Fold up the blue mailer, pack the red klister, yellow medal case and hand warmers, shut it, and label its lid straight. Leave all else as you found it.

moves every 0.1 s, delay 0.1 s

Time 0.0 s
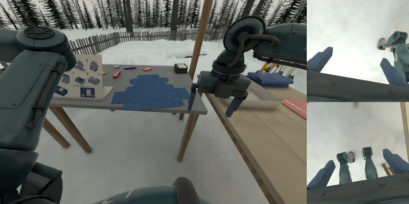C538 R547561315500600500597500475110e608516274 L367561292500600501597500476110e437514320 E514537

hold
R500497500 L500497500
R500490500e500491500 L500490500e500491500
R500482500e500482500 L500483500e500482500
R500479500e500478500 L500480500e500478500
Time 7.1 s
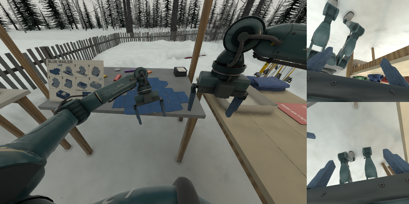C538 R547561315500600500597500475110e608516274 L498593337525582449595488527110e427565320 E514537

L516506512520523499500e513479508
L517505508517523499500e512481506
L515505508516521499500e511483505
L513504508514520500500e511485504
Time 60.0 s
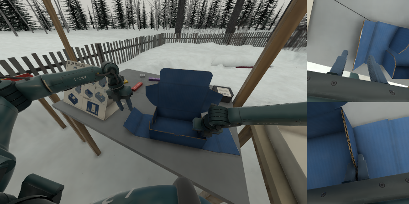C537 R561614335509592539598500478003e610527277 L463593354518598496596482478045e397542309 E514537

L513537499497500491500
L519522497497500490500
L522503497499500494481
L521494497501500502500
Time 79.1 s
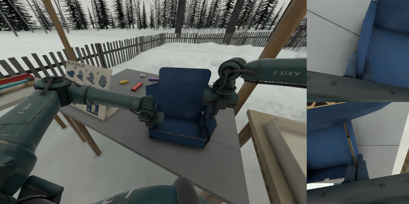C538 R563584331501600499597499477002e607514274 L499612347511592539597498478009e421545322 E514537

R516490498
R525487496501500503500e517497480
R531488494502500506513e523500473
R539493492502500509500e529508467
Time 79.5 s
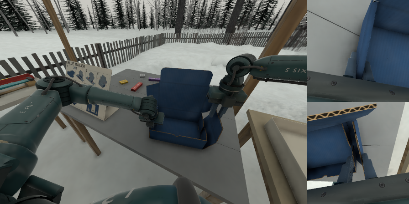C538 R569580330499600500597501477026e611514269 L499613347508592539598500478009e422545323 E514537

R545500491502500511500
R546511491502500511500
R541521491502500511500
R532533493503500513500
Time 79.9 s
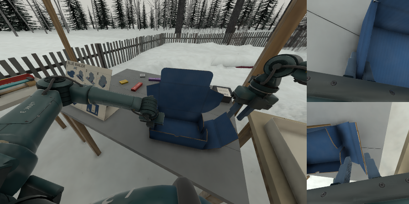C537 R586580326484599504596517477030e623520255 L499613347508592539598501478009e423545323 E514537

R521543496503500515500
R506548500503500516500e508527492
R491548503504500517500e504525499
R477543506504500517500
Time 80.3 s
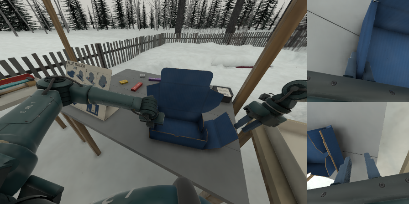C538 R596596324463593508590538479030e629532248 L499613347508592539598501478009e423545323 E514537

R467536508504500517500
R464517510504500515500
R467501509504500514524
R470492508506500514500
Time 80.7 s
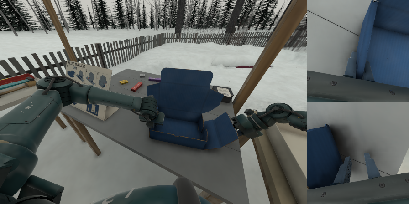C538 R584611327442580513578560482030e629542250 L499613347508592539598501478009e423545323 E514537

R470491506507499515529e501526494
R472489505508499512500e501533491
R480485503508499509500e501526490
R489476503507500505500
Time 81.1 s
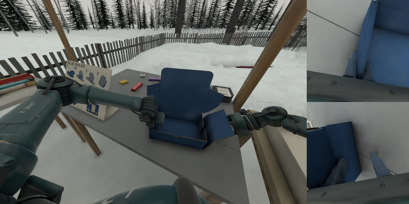C538 R572606329427565519564576489059e630551248 L499613347508592539597501478009e422545323 E514537

R493473502504500502500
R487478504503500500500
R479488506502500498500
R477497506501500493497
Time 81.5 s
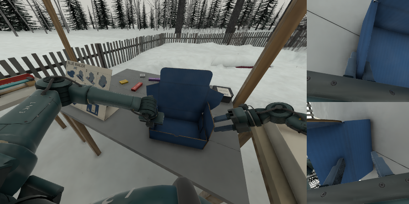C537 R568596330424560524561579494060e630552246 L499613347509592539597500478009e422545323 E514537

R481501505500501488500
R486503504500503484500
R489506503500503482500
R492508502500503481500
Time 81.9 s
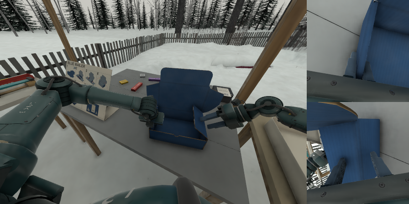C537 R560595332435571526572569494057e629548251 L499613347509592539598500478009e422545323 E514537

R495509502500504480500
R497509501500504481500
R498510501500504481500e489482519
R499511501500504481500
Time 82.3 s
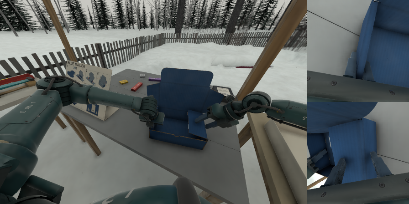C537 R558597333458586530588547490057e626541258 L499613347508592539598501478009e423545323 E514537

R500512501500505481496
R501513500501506481500
R502514500502506481491
R503515500503505483500
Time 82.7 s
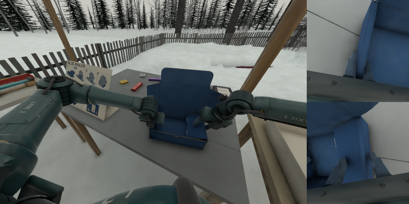C537 R557601333484593533596522484053e621535266 L499613347508592539598501478009e423545323 E514537

R504516500503505485486
R506517500502504490500
R506518500501502495490
R504518499500500498486
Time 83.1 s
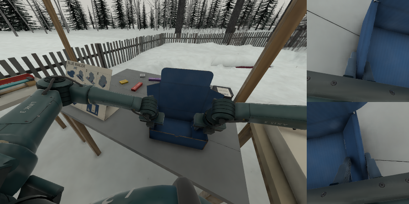C537 R559607332507592538597502478032e615534273 L499613347508592539598501478009e423545323 E514537

R502515500499500499487
R502514500
R503515500
hold
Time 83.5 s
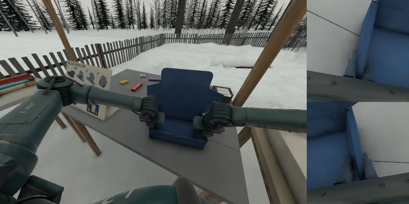C537 R560609333508592539597501477023e615536274 L499613347508592539598501478009e423545323 E514537

R503515500498499499490
R504515499
R505515499
hold
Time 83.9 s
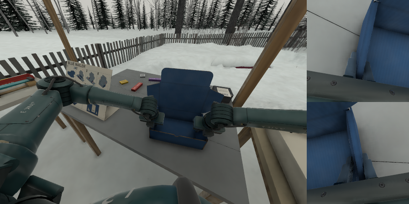C537 R560609333508591540597502477022e616536273 L499613347508592539598501478009e423545323 E514537

hold
R504518499
R504521499
R504522499
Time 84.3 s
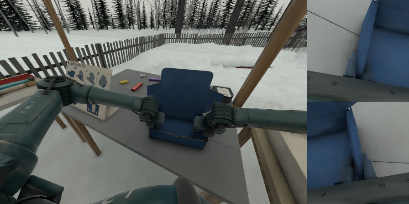C537 R560609333508591540597502477021e616536273 L499613347508592539598501478009e423545323 E514537

R504521499
hold
hold
R503517499496499499490
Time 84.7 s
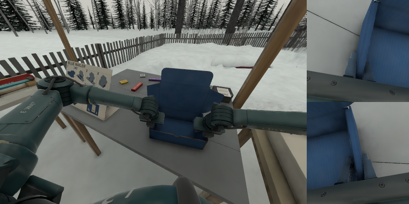C537 R560611333508591541597502477020e616537273 L499613347508592539598501478009e423545323 E514537

hold
R502512499497499500491
R501510499497499500492
R499508500498499500495
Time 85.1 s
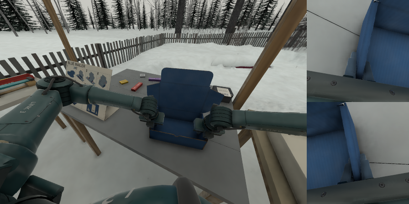C537 R561613332509592539597500477011e615538273 L499612347508592539598501478009e423545323 E514537

R498507500498499500495
R498506500499499501495
R498502500499499501495
R498497500
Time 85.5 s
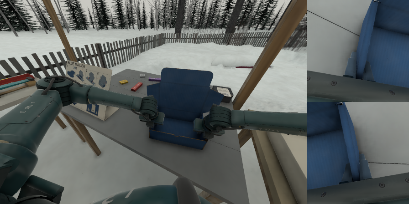C537 R561613332510592539597499476009e615538273 L499613347508592539598501478009e423545323 E514537

R498492500
R497490500
R497493500499498502500
hold
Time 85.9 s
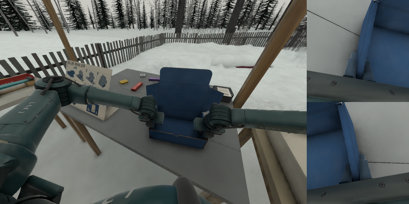C538 R561611332512592538597497476009e615536273 L499612347511592539597498478009e421545322 E514537

R498497500
hold
hold
R498502500
R498507500
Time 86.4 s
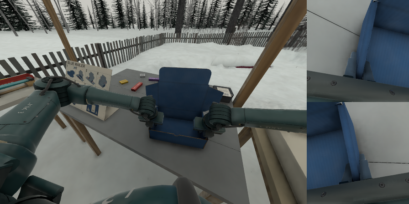C538 R561610332512592538597497476009e614536273 L499612347511592539597498478009e421545322 E514537

R498510500
R498510500
R498507500
hold
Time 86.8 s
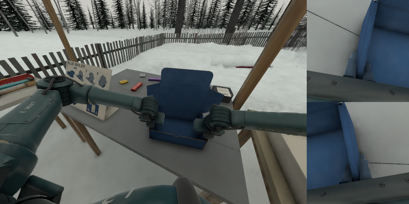C537 R561613332510592539597499476009e615538273 L499613347508592539598501478009e423545323 E514537

hold
R498509500499499501507 L498515500498500500507
R498512500 L497520500
R498515500 L497519500498500499507
R498516500499498501507e497504503
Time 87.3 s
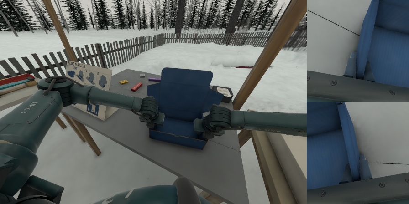C537 R561613333510592539597499476010e615538274 L499614347508592539598501478009e423546323 E514537

R498515500
L498514501
hold
hold
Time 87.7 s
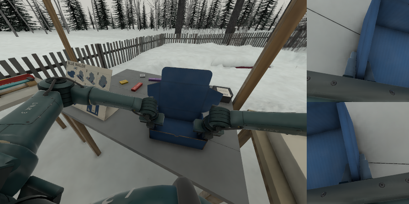C537 R561614333510592538597499476010e614537274 L499614347508592537598500478010e423546323 E514537

hold
R498514501500498501528 L498514501501501500529
hold
hold
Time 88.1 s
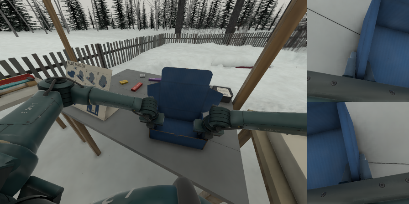C537 R561614332509592537597500477014e615537274 L499614347508592537598500478015e423546323 E514537

hold
R500513501
hold
R502511501502502495500 L497511502503499502500
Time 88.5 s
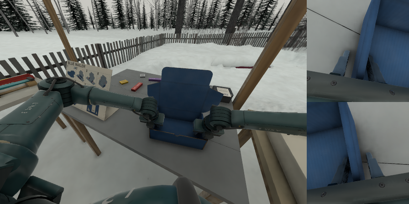C537 R561614332507593537598501478038e615538274 L499614347508593537598500478039e423546323 E514537

R504508502504504490500 L496508504508497505500
R505506503506506487500 L496505505512495508500
R504503503507507485500 L497503504513494509500
R503508502506506487500 L500507502510495507500
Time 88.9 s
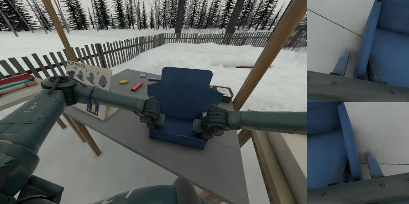C537 R563613333518590539596492474038e613536276 L498613348500590544598509482039e426545324 E514537

R501517501 L501516501506498504500
R501520500 L501520500
R500520500 L501520499
R500520500
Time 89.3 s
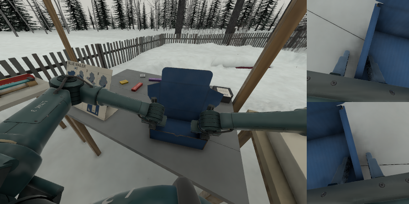C537 R564613334528586542594484470038e609537280 L498613349494586551598515486039e430545326 E514537

hold
hold
hold
R499511500501500501500 L502511499499500499500
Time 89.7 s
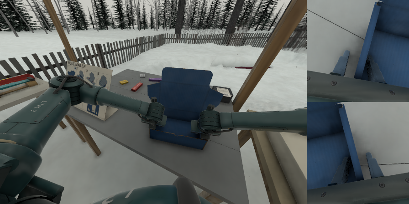C537 R564613334527587541594484470038e610537280 L498613349494587549598515486039e430545326 E514537

R498504499498498505500 L503504497495502497500
R498496498497497507500 L502496498495503496500
R499489499497497507500 L501489499495503495500
R499490500499498505500 L501490499497502496500
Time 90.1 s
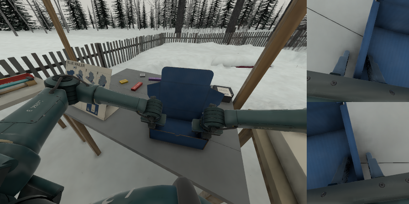C538 R562612331519591537596490473038e612535276 L498612347499591542598510482039e427544324 E514537

hold
hold
hold
hold
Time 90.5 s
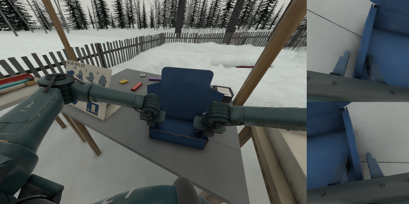C538 R562610332515592536597494475038e614535274 L498610346503592539598506480039e424543323 E514537

hold
R500501499
L499502500
hold
hold
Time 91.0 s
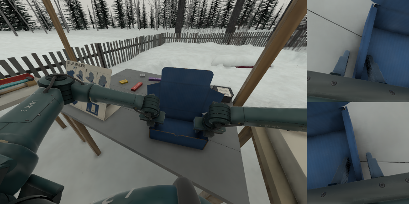C538 R562610331515592537597494475038e614535274 L498610346503592540598506480039e424543323 E514537

hold
R499491497500499503503 L500484496496502498500
R497480495499498505500 L500467492492503496500
R497471494495498506500 L499456490488501499500
R498470495491499504500 L496456488484500503532
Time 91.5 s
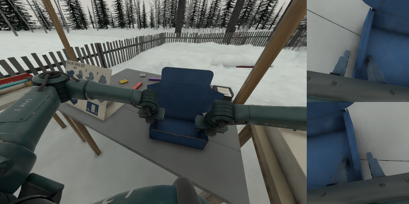C538 R561606330511593536597498477041e615533271 L498604345507594534597501478039e421540322 E514537

R499468496489500503500 L491461477481500505500e497477497
R498468495489500503500 L486471468482500504500
R498479496492500502500 L489484476489500503500
hold
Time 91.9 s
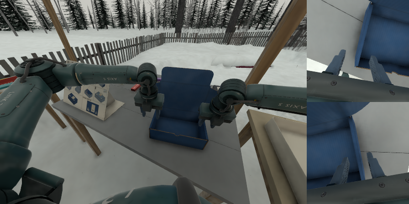C538 R560592328505597523597500478041e616527270 L495587335503599510597499477060e420531321 E514537

R500501500
hold
hold
hold
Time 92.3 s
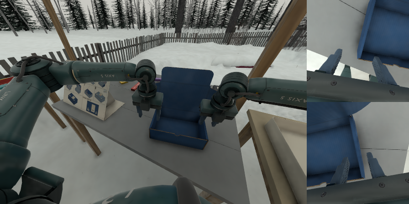C538 R560590328504598520597500478041e615526270 L494585333502600507597500477071e420531321 E514537

L500500500
R500496500e500493500 L500496500e500497500
R500489500e500486500 L500489500e500490500
R500482500e500480500 L500482500e500482500
R500477500e500478500 L500477500e500478500
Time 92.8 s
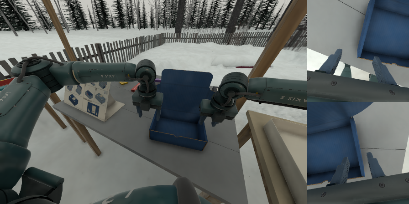C538 R560590328505598520597500478041e615527270 L494586333502600507597500477071e420532321 E514537

R500472500e500476499 L500472500e500475500
R500475500e500477499 L500475500e500476500
R500479500e500479500 L500479500e500478500
R500480500e500479500 L500480500e500479500
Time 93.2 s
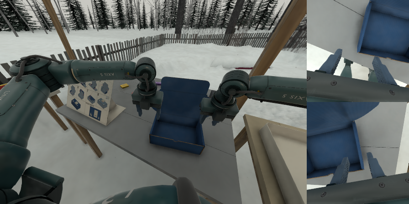C538 R560589328505598520597500478041e615526270 L494584333502600507597500477071e420532321 E514537

R500480500e500479500 L500480500e500480500
R500480500e500480500 L500480500e500480500
R500481500e500480500 L500481500e500481500
R500481500e500481500 L500481500e500481500
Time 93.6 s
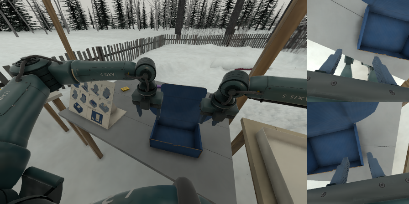C538 R560589328505598520597500478041e615526270 L494584333502600507597500477071e420532321 E514537

R500484500e500482500 L500484500e500482500
R500490500e500487501 L500490500e500486501
hold
hold
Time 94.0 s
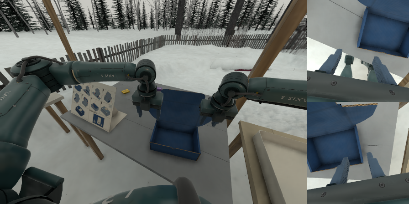C538 R560590328505598520597500478041e615526270 L494586333502600507597500477071e420532321 E514537

hold
hold
hold
B499501498
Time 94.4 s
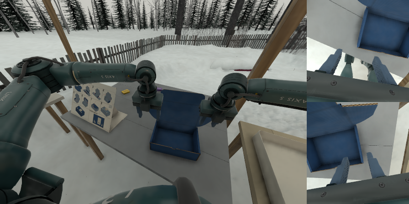C538 R560591328505598520597500478041e615526270 L494586333502600507597500477071e420532321 E514537

B499503494
B498506488
B497510482
B496514475
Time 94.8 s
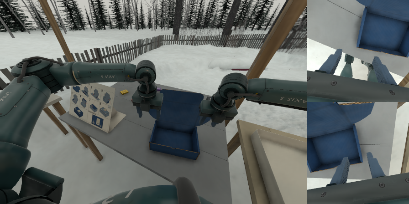C538 R560591328504598520597500478041e615526271 L494586333502600507597500477071e419531320 E514537

B496517469
B495520463
B495523458
R500500500 B494525453
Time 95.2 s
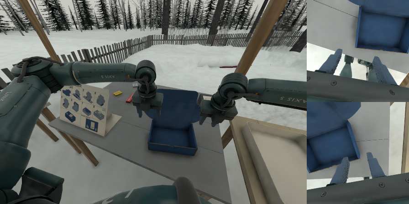C538 R560591328504598520597500478041e616526272 L494586333502600507597500477071e419531319 E514537

B493528447
B493530443
B493533439
B492535436
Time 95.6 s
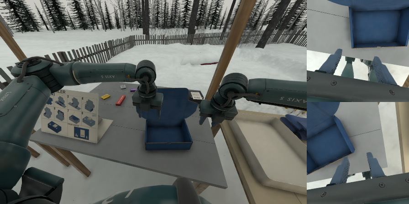C538 R560591328504598520597500478041e616526273 L494586333502600507597500477071e419532319 E514537

B492536433
B492538429
B492539427
B491540425
